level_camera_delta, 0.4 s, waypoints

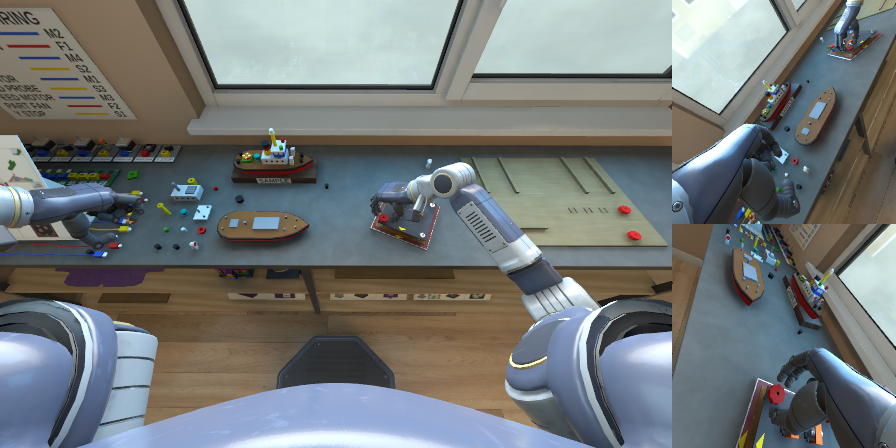R 147 572 398, 1 100 0, -80 1 60, 34, tips 15 22 124, 24 71 125, 6 71 125, -10 40 64, -21 39 59. L -420 400 242, 1 100 0, -48 0 -88, 21, tips 17 -22 107, 17 -72 108, 6 -43 74, -10 -40 66, -21 -39 60. Base. Head 0 57. Camera 632, 0 84 54, 100 0 0

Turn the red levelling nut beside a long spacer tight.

R500498500499399500501t500500500i500500500m500501500r500501503l500500501 L500500500500500500501t500500500i500500500m500500501r500500500l500501499 B500500500
